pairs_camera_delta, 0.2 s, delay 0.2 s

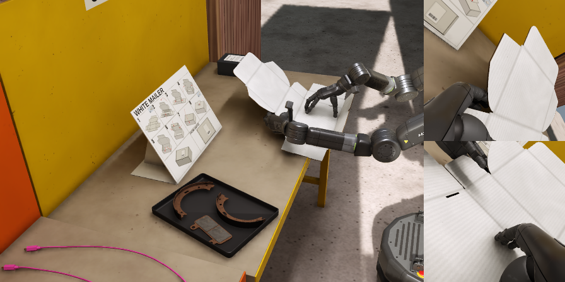R 463 -119 2055, -12 83 55, -99 -17 3, 96, tips 15 -13 122, 21 106 124, 5 107 124, -13 107 122, -28 104 102. L 279 -116 1936, 36 -42 83, 90 -6 -43, 70, tips 15 -12 127, 20 -96 127, 4 -99 126, -12 -99 122, -28 -98 105. Base. Camera 1810, -5 -85 -52

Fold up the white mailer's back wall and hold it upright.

R: position x=+0 y=+9 z=+7 rotation rx=-2.8 ry=+4.2 rz=-6.5 grip=-7 thumb thumb_x=+2 thumb_y=+6 thumb_z=+1 index index_x=+0 index_y=+0 index_z=+0 middle middle_x=-1 middle_y=-2 middle_z=+2 ring ring_x=+0 ring_y=+0 ring_z=+0 little little_x=+0 little_y=+0 little_z=+0 | L: position x=+31 y=-4 z=-19 rotation rx=+5.9 ry=+0.8 rz=+15.1 grip=+23 thumb thumb_x=+0 thumb_y=+18 thumb_z=-3 index index_x=+1 index_y=-6 index_z=-2 middle middle_x=+0 middle_y=-2 middle_z=+0 ring ring_x=+0 ring_y=-2 ring_z=+0 little little_x=+0 little_y=-2 little_z=-1 | base forward=+0 left=+0 turn_left=+0.0
